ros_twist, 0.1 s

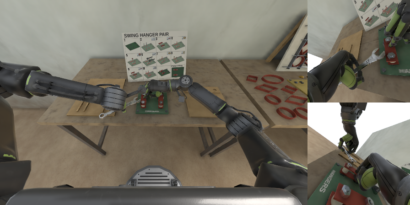R 491 44 43, 2 62 -79, 1 79 62, 0, tips 21 44 80, 17 51 125, 6 44 75, -10 40 66, -22 38 60. L 416 159 39, 5 1 -100, -87 -48 -5, 5, tips 19 -32 107, 18 -59 108, 7 -45 62, -10 -43 56, -22 -42 51. Base. Head 0 50. Camera 97 -1 463, 64 0 -76, 0 -100 0

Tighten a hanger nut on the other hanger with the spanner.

right_twist: {linear: {x: 0.000, y: 0.000, z: 0.000}, angular: {x: 0.00, y: 0.00, z: 0.00}}
right_gripper: {position: 0.000}
right_thumb: {thumb_x: 0.000, thumb_y: 0.000, thumb_z: 0.000}
right_index: {index_x: 0.000, index_y: 0.000, index_z: 0.000}
right_middle: {middle_x: 0.000, middle_y: 0.000, middle_z: 0.000}
right_ring: {ring_x: 0.000, ring_y: 0.000, ring_z: 0.000}
right_little: {little_x: 0.000, little_y: 0.000, little_z: 0.000}
left_twist: {linear: {x: -0.073, y: -0.047, z: -0.006}, angular: {x: -0.02, y: -0.07, z: 0.83}}
left_gripper: {position: 0.000}
left_thumb: {thumb_x: 0.000, thumb_y: 0.000, thumb_z: 0.000}
left_index: {index_x: 0.000, index_y: 0.000, index_z: 0.000}
left_middle: {middle_x: 0.000, middle_y: 0.000, middle_z: 0.000}
left_ring: {ring_x: 0.000, ring_y: 0.000, ring_z: 0.000}
left_little: {little_x: 0.000, little_y: 0.000, little_z: 0.000}
cmd_vel: {linear: {x: 0.000, y: 0.000}, angular: {z: 0.00}}
head: {pan: 0.00, tilt: 0.00}
